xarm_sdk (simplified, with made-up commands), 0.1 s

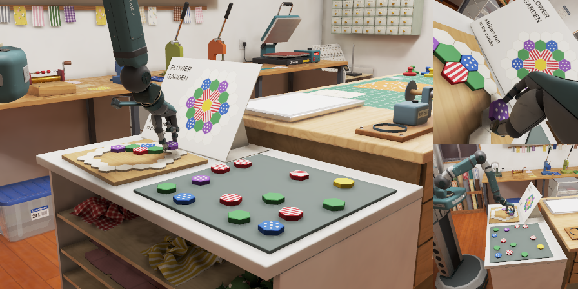R 513 309 60, 17 -5 -98, 72 69 8, 25, tips 15 19 124, 15 73 125, 7 44 65. Base. Camera 137 -961 399, 36 90 -25, 92 -38 -1
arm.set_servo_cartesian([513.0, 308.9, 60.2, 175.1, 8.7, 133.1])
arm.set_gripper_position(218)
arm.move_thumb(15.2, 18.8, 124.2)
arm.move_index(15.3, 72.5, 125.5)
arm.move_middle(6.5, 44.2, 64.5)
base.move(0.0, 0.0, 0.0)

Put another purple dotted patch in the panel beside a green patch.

arm.set_servo_cartesian([502.8, 338.3, 53.4, 174.9, 8.1, 135.5])
arm.set_gripper_position(80)
arm.move_thumb(15.8, 25.9, 123.3)
arm.move_index(15.8, 66.4, 124.6)
arm.move_middle(6.5, 44.2, 64.4)
base.move(0.1, 0.0, 0.0)
